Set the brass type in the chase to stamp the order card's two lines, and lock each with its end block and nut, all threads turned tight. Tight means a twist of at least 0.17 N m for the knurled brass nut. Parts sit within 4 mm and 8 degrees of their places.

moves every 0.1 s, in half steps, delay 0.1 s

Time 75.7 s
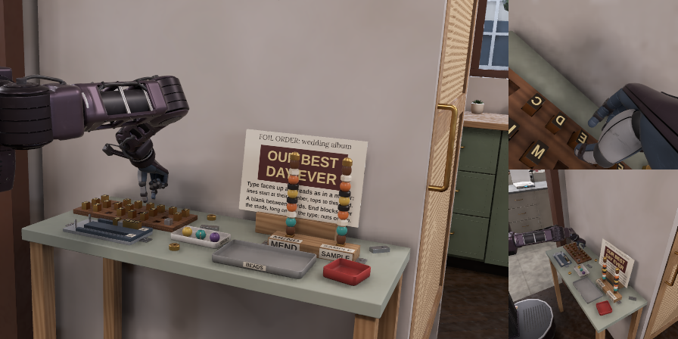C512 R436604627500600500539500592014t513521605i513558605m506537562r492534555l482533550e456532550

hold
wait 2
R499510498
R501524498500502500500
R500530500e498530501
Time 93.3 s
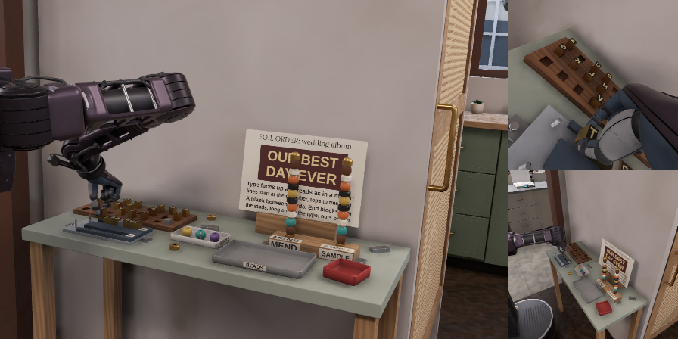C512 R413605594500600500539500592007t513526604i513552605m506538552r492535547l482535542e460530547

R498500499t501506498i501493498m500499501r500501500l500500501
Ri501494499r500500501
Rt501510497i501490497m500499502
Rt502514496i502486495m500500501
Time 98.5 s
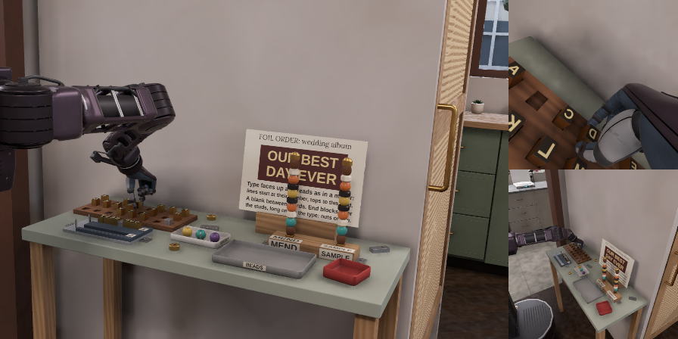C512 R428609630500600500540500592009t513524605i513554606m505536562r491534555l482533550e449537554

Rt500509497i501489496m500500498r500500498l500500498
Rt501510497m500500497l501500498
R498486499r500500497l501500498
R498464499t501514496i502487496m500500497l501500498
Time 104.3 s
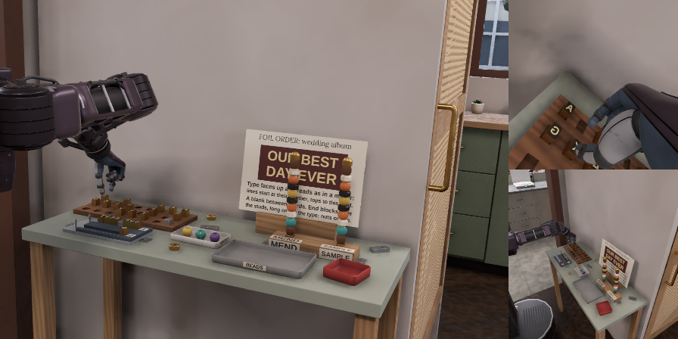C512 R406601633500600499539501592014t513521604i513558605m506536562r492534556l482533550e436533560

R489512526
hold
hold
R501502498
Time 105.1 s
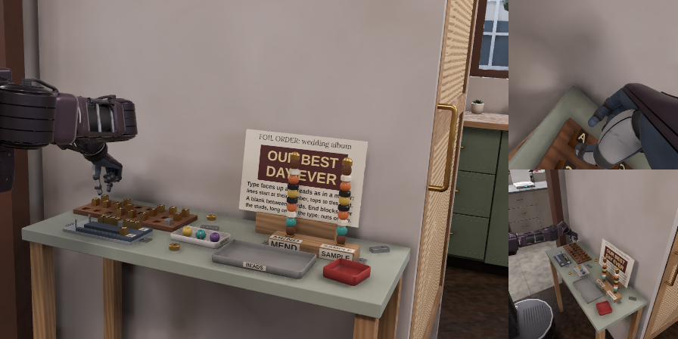C512 R403605641500600500539500592014t512521604i513558605m506536562r492534556l482533550e429545562

R499522498e493526494
R499514498
hold
R498500499
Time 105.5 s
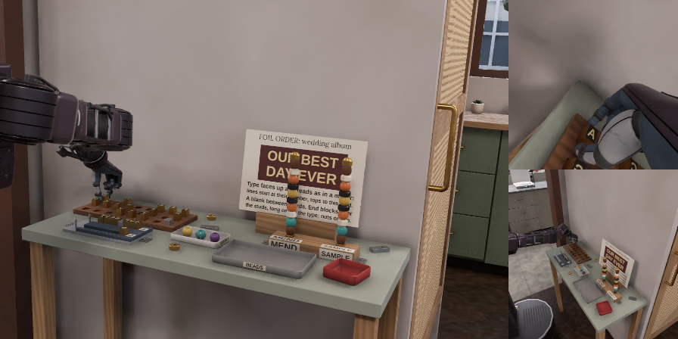C512 R403609641500600500539500592014t513521604i513558605m506536562r492534556l482533550e427550561

hold
hold
Rt500505500i500496500
hold
Re501508498
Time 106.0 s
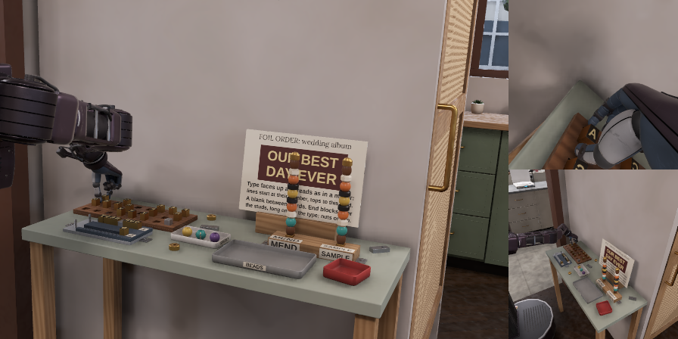C512 R403609641500600500539500592013t513522604i513558605m506536562r492534556l482533550e427550561

Rt500502500i500496500
Rt500504499i500497499
Rt501510497i501490497m500500498r500500498l500500498
Rt502517494i503485495m500500497
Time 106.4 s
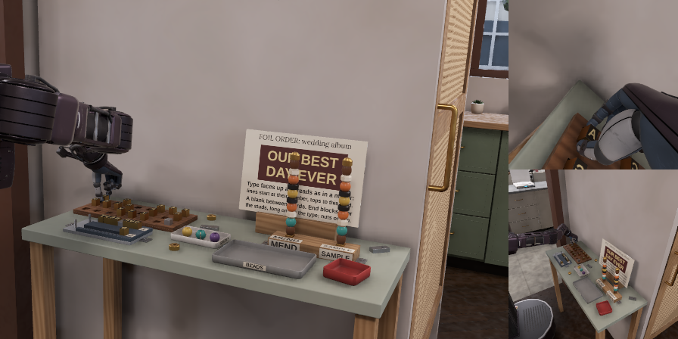C512 R403609641500600500539500592007t513525604i513554605m506536562r492534556l482533550e427551561

Rr500500497l501500498
Rt501516495i502485495m500500497l501501498
Rm500500497r499500498
R498486499t502515495r499500498l500500498e505500497
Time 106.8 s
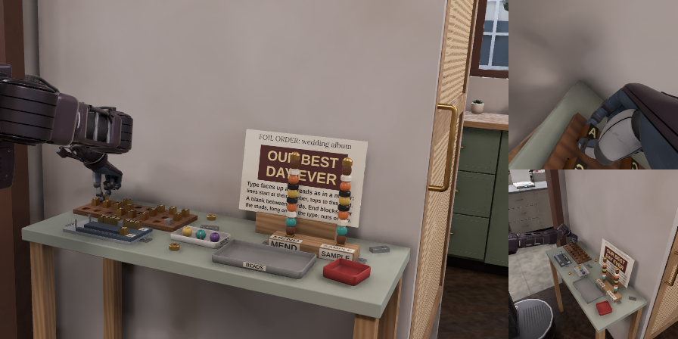C512 R403609641500600500539500592005t513528604i514553605m506537559r492534553l483533548e427551561

R498464499m500500497r500500498l500500498
R505452483
R516454452m500500498r500500498l500500498
R532466418e602460471
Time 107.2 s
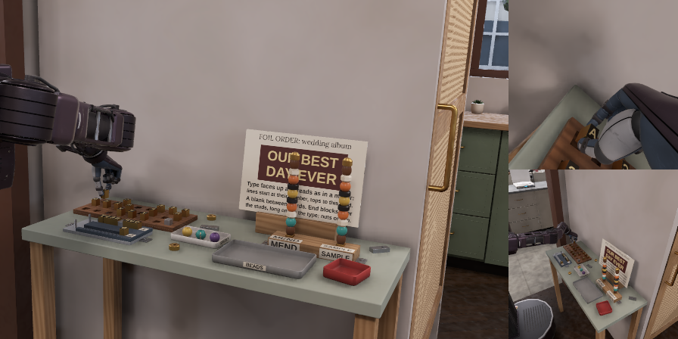C512 R403604640500600500539500592005t513528604i513553605m506537555r492534551l482533545e429550560

R542474387m500501498r500500498l500501498e612432463
R548484366e611424452
R550492358e601422445
R550496360r500501499l500501499e578418445
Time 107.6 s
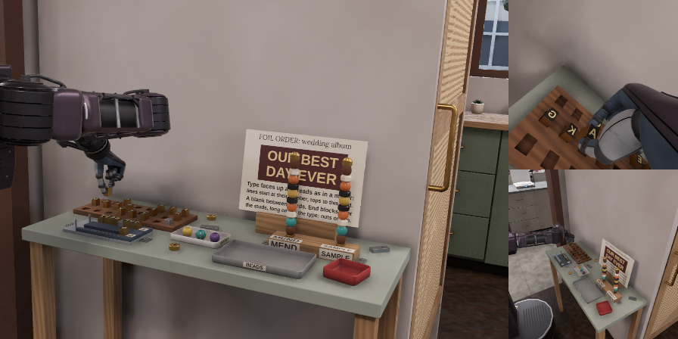C512 R410599621500600501539499592005t513528604i513553605m506537553r492534549l482534543e450539553

R549498364e563418445
R547502364e564446437
R546506366496500499500
R541510383i503484494r499501499
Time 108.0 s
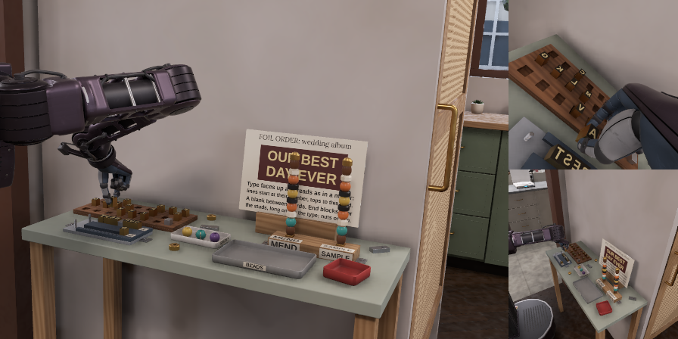C512 R420598594500600501539499592005t513528604i513553605m506538553r492535548l482535542e464525542

R533516405
R520526437
R511532468
R505528491
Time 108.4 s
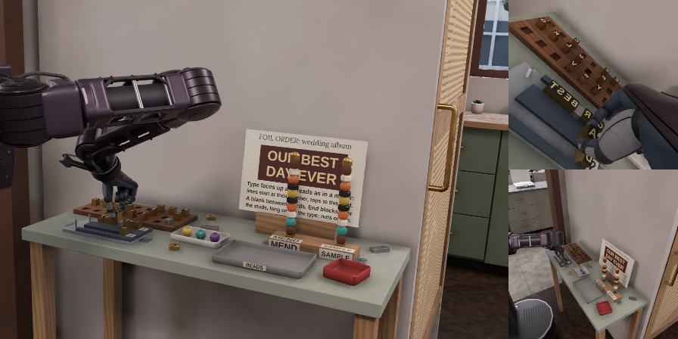C512 R427601575500600501539499592005t513528604i514553605m506538553r491536547l482535542e474527531

R502516499
hold
hold
hold
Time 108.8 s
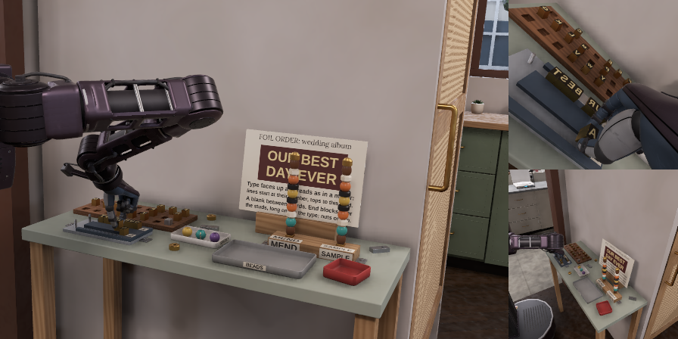C512 R428605574500600500539500592005t513528604i514553605m506538553r491536547l482535542e475530530

R496504499
R496510499
R497516497
R499516498
R501512498
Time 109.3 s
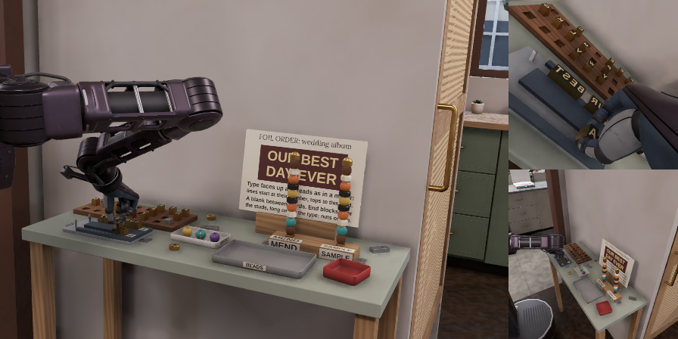C512 R428607574500600500539500592005t513528604i514553605m506538553r491536547l482535542e475531530

R502508499
R502504499
hold
hold
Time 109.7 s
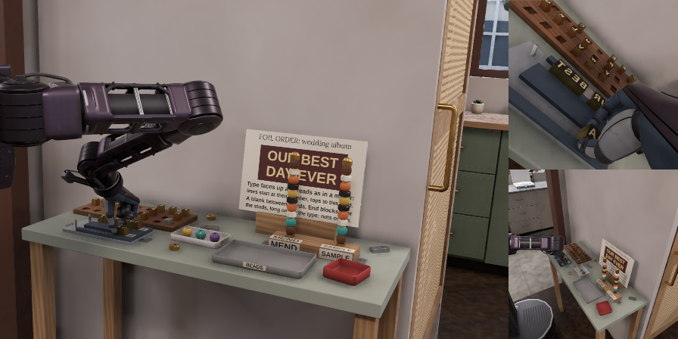C512 R428609573500600500539500592005t513528604i514553605m506538553r491536547l482535542e475533530

hold
Rt501508498i501492498
Rt499500500i500499500
Rt500498500i500502500
Rt500497500i500503500
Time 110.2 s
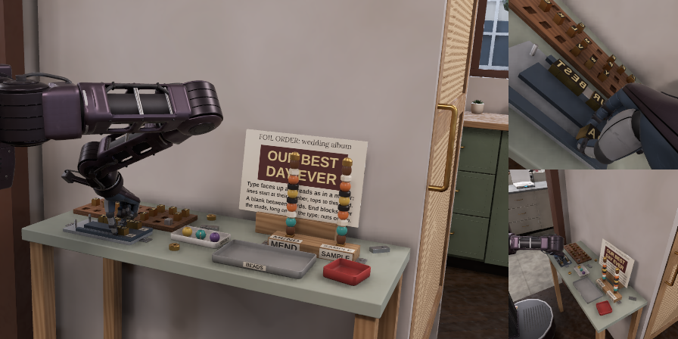C512 R428609573500600500539500592007t513527604i514554605m506538553r491536547l482535542e475533530

hold
Ri500502500
Rt500498500i500502500
hold
R498492499i500502500
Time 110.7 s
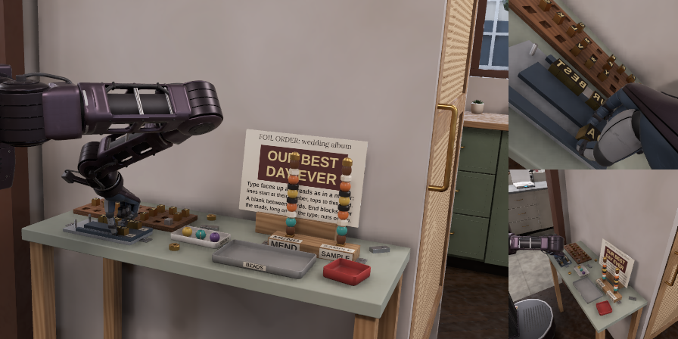C512 R428609573500600500539500592010t513525604i514556605m506538553r491536547l482535542e475533530

R498474499t500498500
R503460513t500497500i500500501m500499502r500500501l500500501
R506460537t499498500i499500500m500500505r501497503l500498504
R514470566i499500500m500500505r500499505l500499503e488464513
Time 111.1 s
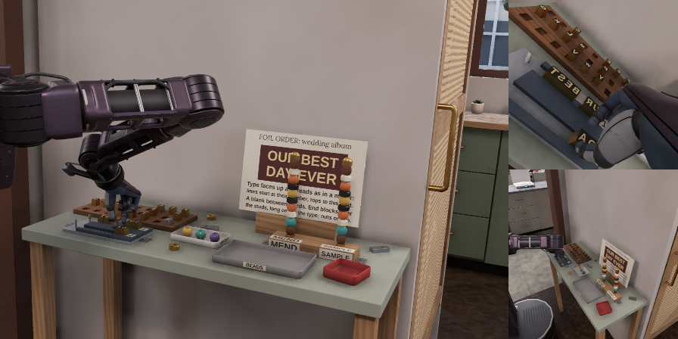C512 R429604575500600500539500592013t513522604i514557605m506537554r491535547l482535543e475530529

R520478591t499499500m500500505r500499503l501498505e484470520
R524486605m499500505r500500502e477480529
R524496605m500500502r500500502l501499503e474494534
R524508592m500500502
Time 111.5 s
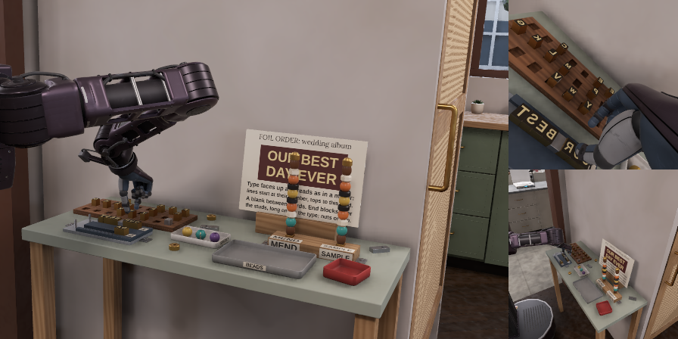C512 R433600592500600499539500592014t512521604i513558605m505537560r492534552l482533548e472524533

R518520569r500500502l500500501
R511522543r500500502l500500501
R503514518m500500501
Rr500500502
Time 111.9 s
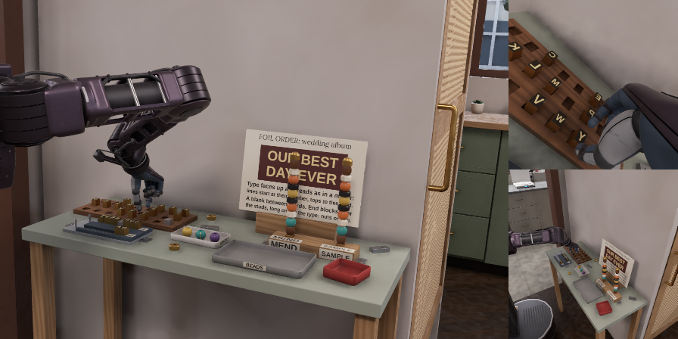C512 R437603605500600499539500592014t512521604i513558605m506537561r492534554l482533549e468526538

hold
hold
R498512499
R498524499
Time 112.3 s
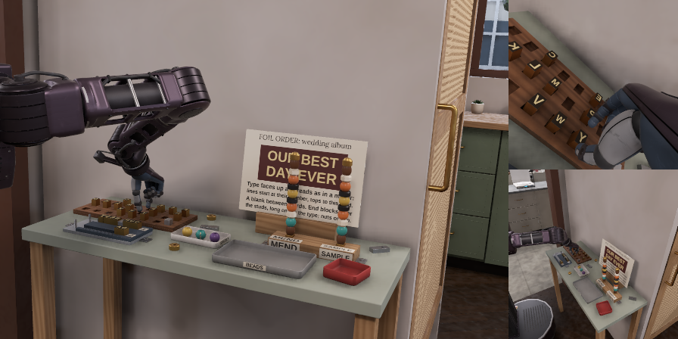C512 R437604604500600500539500592014t512521604i513558605m506537562r492534556l482533550e468527539

R498530499500502500500
R498524499
R496514499
hold
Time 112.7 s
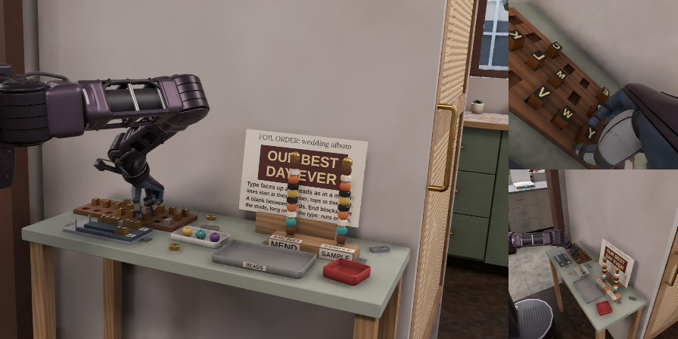C512 R437609605500600500540500592014t512521604i513558605m506537562r492534556l482533550e467530539

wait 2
Rt500503500i500497500
hold
Rt500503500i500496500
Rt500503500i500496500
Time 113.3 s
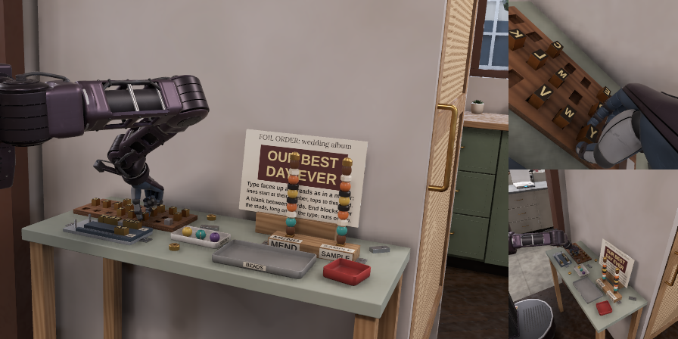C512 R437609604500600500540500592010t512523604i513555605m506537562r492534556l482533550e467531540

hold
Ri500497499
Rt501509498i502491497m500500498r500500498l500501499
Rt502515495i503485494m500500497l501500498
Rt502516495r500500497
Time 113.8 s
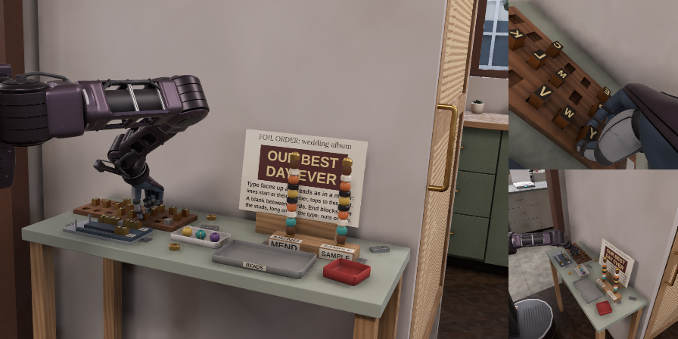C512 R437609605500600500540500592007t513525604i513553605m506537562r492534555l482533550e467531540

Rt502516495i502485495m500500497l501500498
R498486499r500500498l500500498
R498464499m500500497r500500498l500500498
R493450488r500500498l500500498
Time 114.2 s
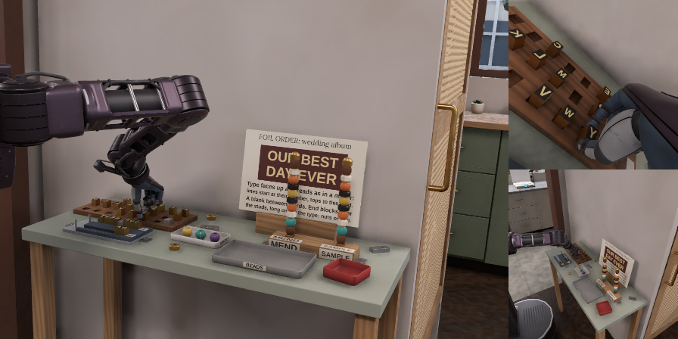C512 R437609604500600500540500592005t513527604i514552605m506537558r492534552l483533547e467531539

R482452468
R471462442500498500500m500500498r500500498l500501498
R460474420
R454486404e514488479
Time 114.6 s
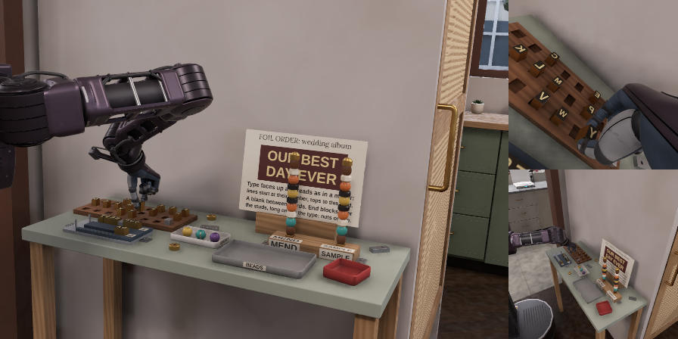C512 R434600599500600500539500592005t513527604i513552605m506537556r492533550l482533545e469524536

R453496401m500501498r500501498l500501499e510496486
R458506413e505506495
R467518432
R479528457
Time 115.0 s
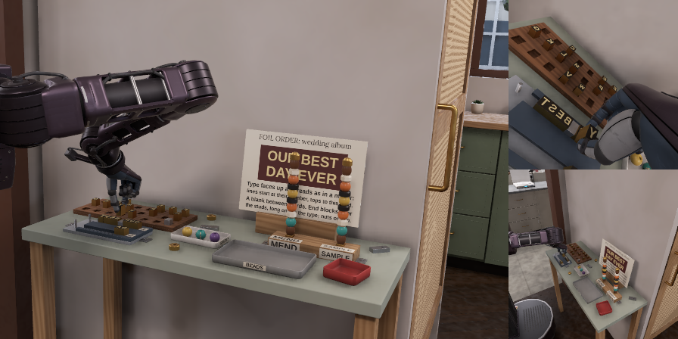C512 R426599581500600501539499592006t513527604i513552605m506538553r492534548l482534543e472524533

R492536477
R500528492r500501499
R501516498
hold
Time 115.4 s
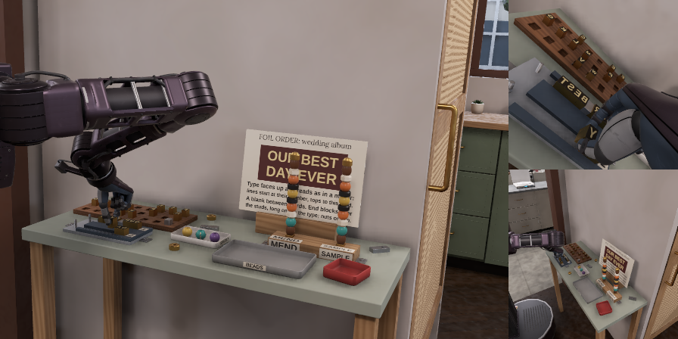C512 R424604575500600500539500592006t513527604i513552605m506538553r492535548l482535543e472529534

hold
hold
R500504500
R500510500500502500500
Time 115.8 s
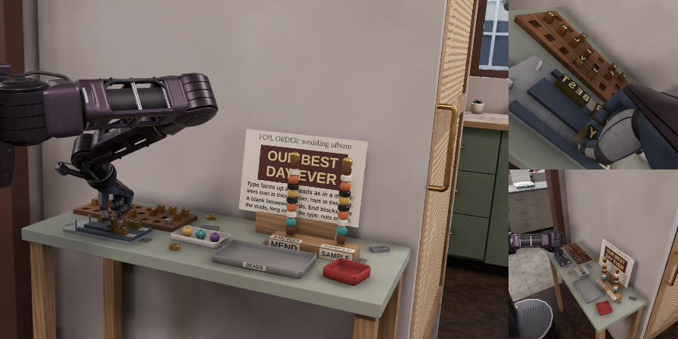C512 R424605575500600500539500592006t513527604i513552605m506538553r492535547l482535543e472529534

R500516500
R500516500
R501512498
R503508497
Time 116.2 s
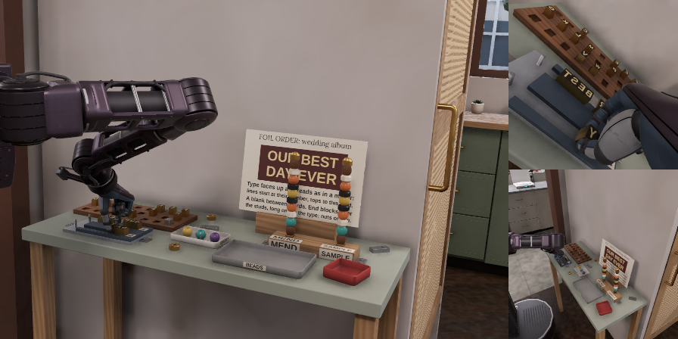C512 R425608575500600500540500592006t513527604i513552605m506538553r492535547l482535543e472532534

hold
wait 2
Rt501508498i501492498
Rt499500500i500499500
Rt500498500i500502500
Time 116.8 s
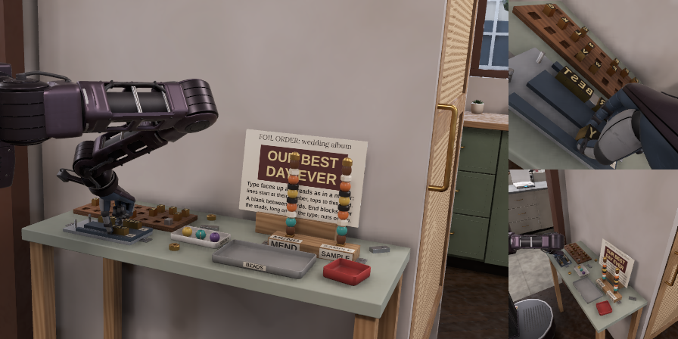C512 R425609575500600500540500592007t513526604i513552605m506538553r492535547l482535543e472532533

Rt500497500i500504500
hold
Rt500498500
Ri500502500
Rt500498500i500502500
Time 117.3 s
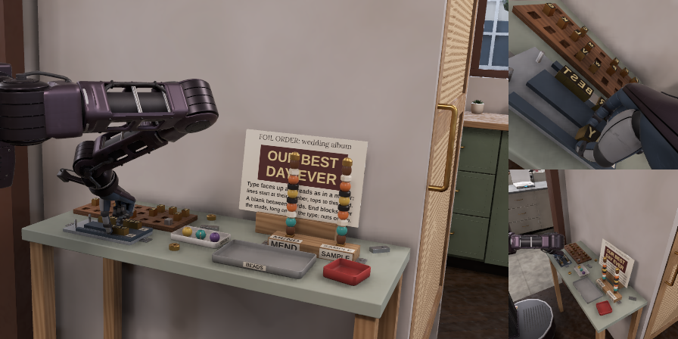C512 R425609575500600500540500592011t513523604i514555605m506538553r492535547l482535543e472532533

R498490501
R498472499
R510460509t500499500m500499502r500500501l500500501
R530462527i499501500m500499506r500499505l500499503
R555470549m500498506r500499504
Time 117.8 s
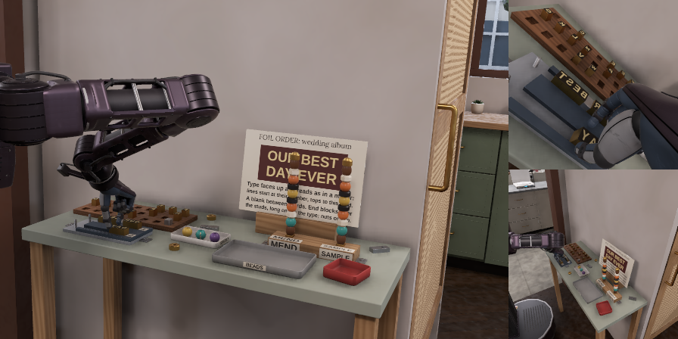C512 R426605575500600500540500592013t513522604i514557605m506538553r492535547l482535543e473529532

R577480565t499499500m500499506l500499505
R591488576m499500504r500500502e514474473
R591498576500498500500e506484485
R579508566e504502493
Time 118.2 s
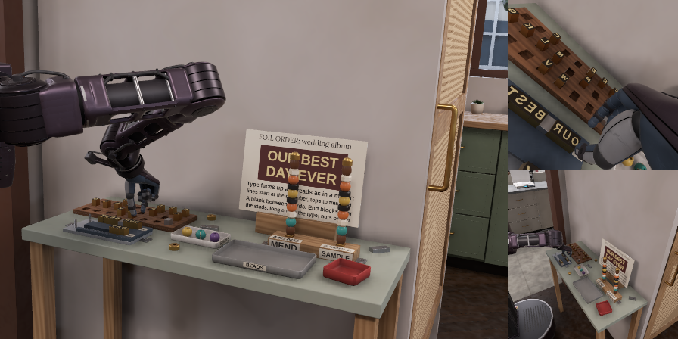C512 R440600587500600500540501592013t513521604i513558605m506536560r492534552l482533548e476523527

R561518550m500501501r500500502e505526497
R537522529l501500501e504534499
R517514513m500500501
Rr500500502
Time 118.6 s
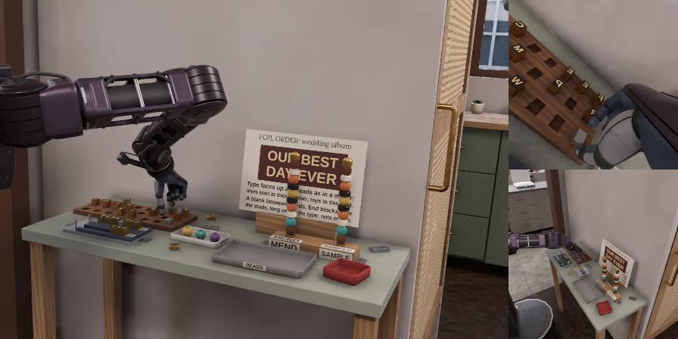C512 R453603597499600499539501592014t512521604i513558605m505537562r492534554l482533549e477526526

hold
hold
hold
hold
R496512501
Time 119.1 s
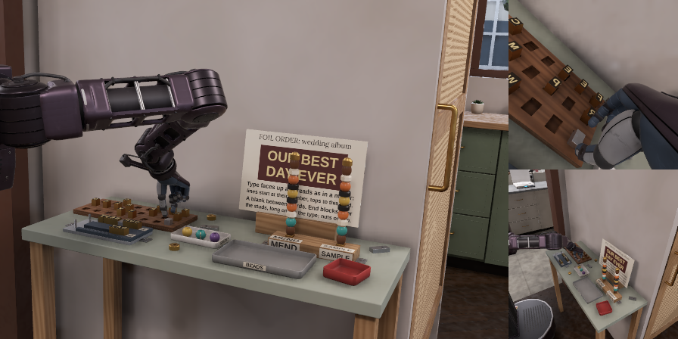C512 R453604597500600500539500592014t512521604i513558605m505536562r492534556l482533550e477527526

R494524500
R494528500
R496522499
R496512499
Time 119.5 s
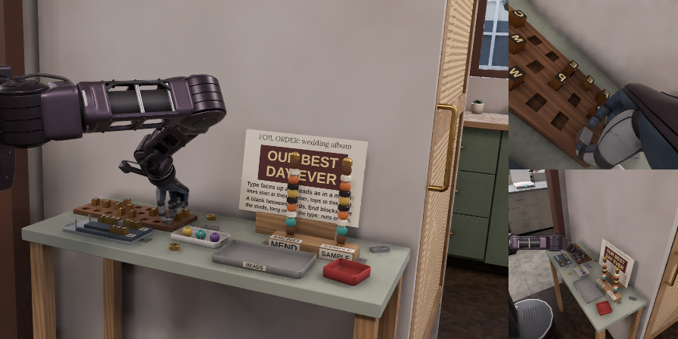C512 R453608598500600500539500592014t512521604i513558605m505536562r492534556l482533550e476529527

hold
hold
R498500499
hold
hold
Rt500504500i500497500
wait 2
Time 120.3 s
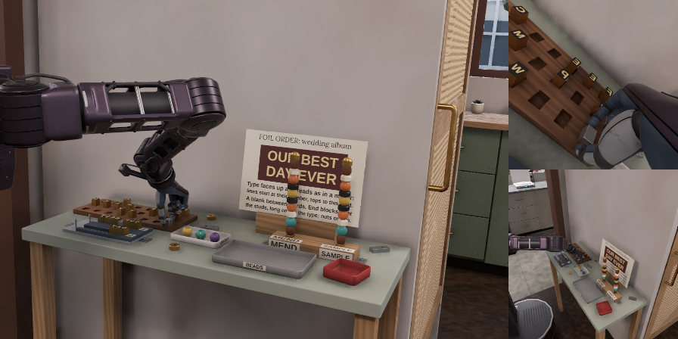C512 R453609598500600500539500592013t512522604i513558605m505536562r492534556l482533550e476531527

Rt500503500i500497500
Ri500497500
Ri500497500
Rt501505499i501495499m500500499r500500499
Rt501511497i502489497m500500498r500500497l500500498
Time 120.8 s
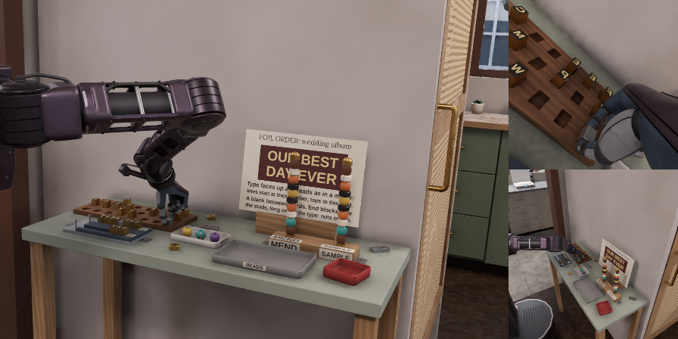C512 R453609598500600500539500592007t513525604i513554605m505536562r492534556l482533550e476531527

Rt502516494i503485494m500500497
Rm500500497l500500498
R496494499t501516494i502484494m500500497r499500498l500500498
R496474499m500500497r499500498
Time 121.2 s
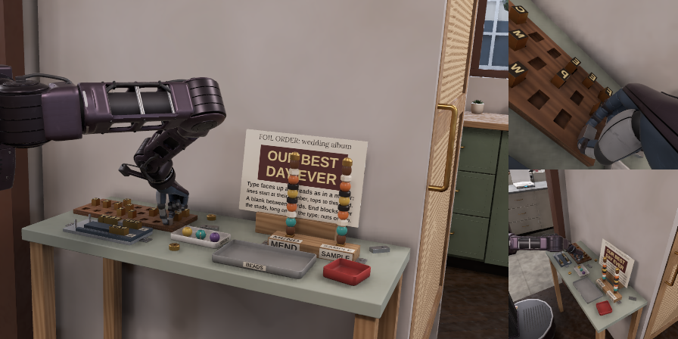C512 R453609598500600500539500592005t513528603i514553605m505536559r492534553l482533548e476531527

R492454498r500500498l500500498
R473448484t502515495m500500497r500500498
R449458467
R419470448m500500498r500500498l500501498
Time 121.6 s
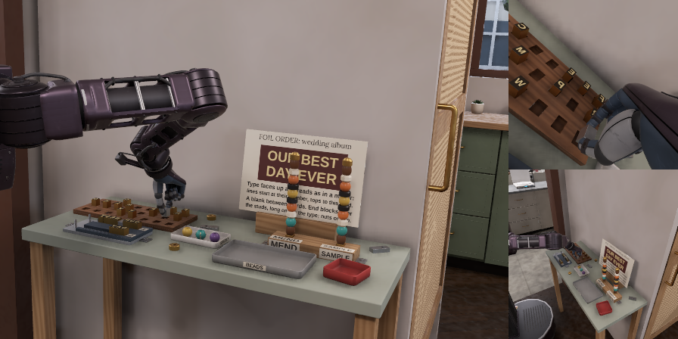C512 R450602596500600500539500592005t512528604i513553605m505536556r492534550l482533546e477526526

R400482436
R390492432m500501498r500501498
R396502435e473504544
R413512446l500501499e462500552
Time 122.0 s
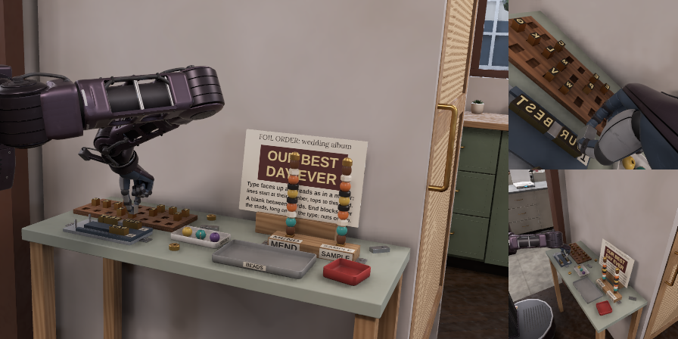C512 R431598584500600500539500592005t512527604i513553605m505537553r492534548l482534544e475526528

R432522460e458490554
R465530476e464494540
R489532488t503516495r500501499l500500499e481502522
R501524496e496510505
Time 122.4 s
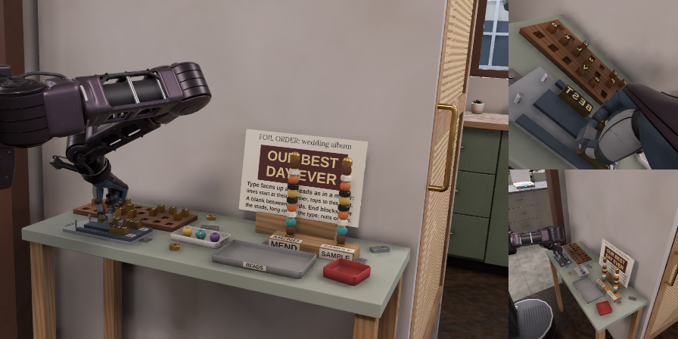C512 R421603577500600500539500592005t512527604i513553605m505537553r492535548l482535543e468525538

Re499504502
hold
hold
hold
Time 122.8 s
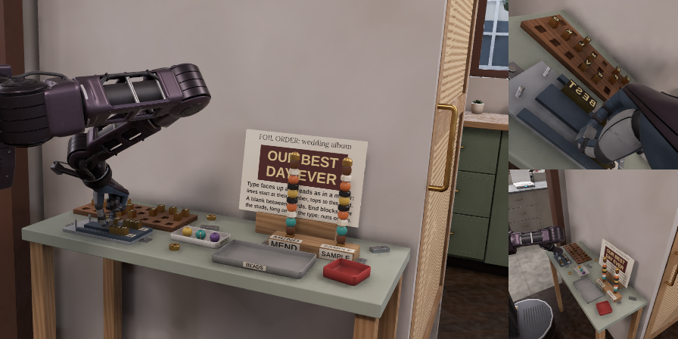C512 R421605576500600500539500592005t513528604i513553605m505537553r492536547l481535543e468526539

hold
R498504499
R498510499
R499516498
R501516498
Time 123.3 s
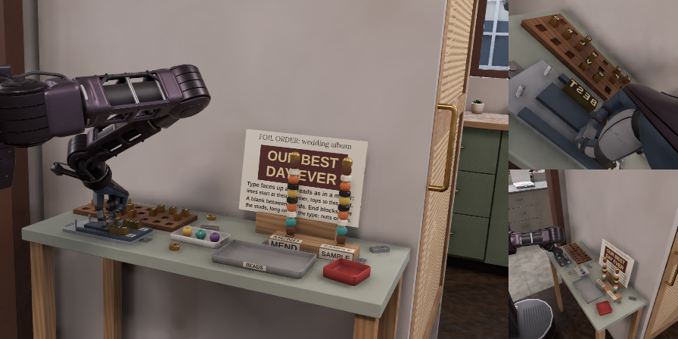C512 R421606576500600500539500592005t513528604i513553605m505537553r492536547l481535543e468526539

R502512499
R502506499
R501502498
hold
